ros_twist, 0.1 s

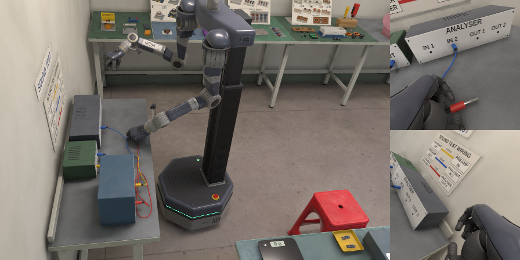R 501 -312 172, 37 23 -90, 77 47 43, 13, tips 17 28 106, 17 67 108, 7 44 74, -10 40 66, -22 39 60. L 424 107 -1, -4 -42 -91, -100 9 1, 12, tips 17 -28 107, 18 -66 108, 6 -44 74, -10 -40 66, -22 -39 59. Base. Camera 672 1513 1198, -30 -72 -62, -95 31 9

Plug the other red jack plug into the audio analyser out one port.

right_twist: {linear: {x: 0.000, y: 0.000, z: 0.000}, angular: {x: 0.00, y: 0.00, z: 0.00}}
right_gripper: {position: 0.013}
right_thumb: {thumb_x: 0.000, thumb_y: 0.000, thumb_z: 0.000}
right_index: {index_x: 0.000, index_y: 0.000, index_z: 0.000}
right_middle: {middle_x: 0.000, middle_y: 0.000, middle_z: 0.000}
right_ring: {ring_x: 0.000, ring_y: 0.000, ring_z: 0.000}
right_little: {little_x: 0.000, little_y: 0.000, little_z: 0.000}
left_twist: {linear: {x: -0.002, y: -0.002, z: -0.019}, angular: {x: 0.00, y: 0.00, z: 0.00}}
left_gripper: {position: 0.012}
left_thumb: {thumb_x: 0.000, thumb_y: 0.000, thumb_z: 0.000}
left_index: {index_x: 0.000, index_y: 0.000, index_z: 0.000}
left_middle: {middle_x: 0.000, middle_y: 0.000, middle_z: 0.000}
left_ring: {ring_x: 0.000, ring_y: 0.000, ring_z: 0.000}
left_little: {little_x: 0.000, little_y: 0.000, little_z: 0.000}
cmd_vel: {linear: {x: 0.000, y: 0.000}, angular: {z: 0.00}}
